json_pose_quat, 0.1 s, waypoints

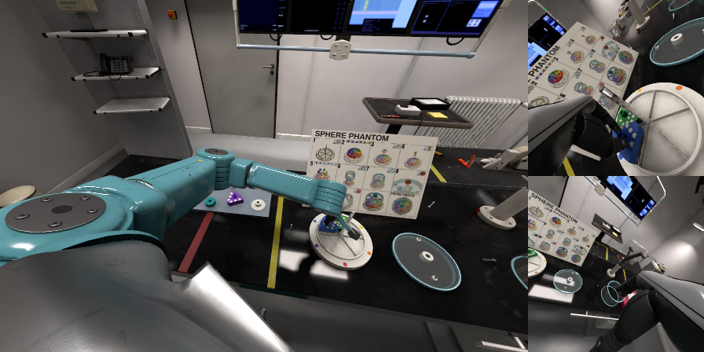R 341 -356 427, 0 0 -100, 100 0 0, 96, tips 15 -12 123, 21 106 124, 4 106 125. L 487 100 71, 0 8 -100, -100 8 1, 1, tips 16 -37 124, 16 -61 125, 6 -45 63. Base. Head 39 42. Camera 94 53 565, 58 47 -67, 63 -77 0
{"right": {"position": [0.341, -0.356, 0.427], "rotation": [0.000, -0.707, -0.707, 0.000], "gripper": 0.096, "thumb": [0.015, -0.012, 0.123], "index": [0.021, 0.106, 0.124], "middle": [0.004, 0.106, 0.125]}, "left": {"position": [0.487, 0.100, 0.071], "rotation": [0.026, -0.678, 0.734, 0.030], "gripper": 0.001, "thumb": [0.016, -0.037, 0.124], "index": [0.016, -0.061, 0.125], "middle": [0.006, -0.045, 0.063]}, "base": [0.000, 0.000, 0.000], "head": [0.687, 0.731]}

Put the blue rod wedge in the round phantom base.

{"right": {"position": [0.340, -0.356, 0.427]}, "left": {"position": [0.487, 0.099, 0.063], "rotation": [0.010, -0.678, 0.735, 0.012], "gripper": 0.000, "thumb": [0.015, -0.043, 0.122], "index": [0.017, -0.054, 0.123]}, "base": [0.000, -0.001, -0.001], "head": [0.678, 0.729]}
